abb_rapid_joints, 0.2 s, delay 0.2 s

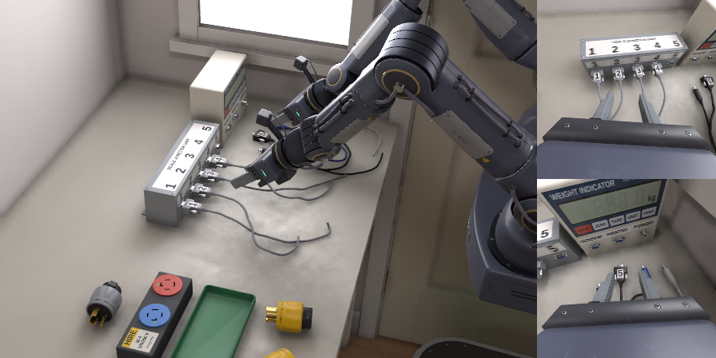R joints -6 57 -5 94 48 -28 132, 661 -180 61, 73 -12 -67, -16 -99 0, 44. L joints -6 49 1 101 37 -19 127, 633 114 105, 72 -13 -68, -18 -98 0, 44. Torso joints 535. Camera 185 1308 1058, 25 -76 -60, -94 -33 3
T_ROB_R: MoveAbsJ [-6.4,56.7,-5.2,93.8,47.8,-27.6,132.5], vmax, fine, tool0;
T_ROB_R: g_MoveTo 43.8;
T_ROB_L: MoveAbsJ [-5.6,48.7,0.8,100.7,36.8,-18.7,126.6], vmax, fine, tool0;
T_ROB_L: g_MoveTo 44.3;
Set_torso [534.9];

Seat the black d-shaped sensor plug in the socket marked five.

T_ROB_R: MoveAbsJ [-8.0,59.4,-5.1,91.9,50.4,-28.9,132.2], vmax, fine, tool0;
T_ROB_L: MoveAbsJ [14.0,43.0,14.2,108.6,16.9,-18.0,128.5], vmax, fine, tool0;
